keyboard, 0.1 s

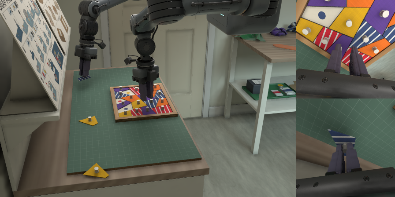R -298 571 1414, -15 97 -21, 81 0 -58, 11. L -11 577 1181, 2 100 -3, 76 0 65, 22. Base. Camera 1499, 0 44 90, 100 1 0

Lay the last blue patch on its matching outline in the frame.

R> d13 s15 e1 x11 L> a10 r1 s28 k1 q10 l1 z8
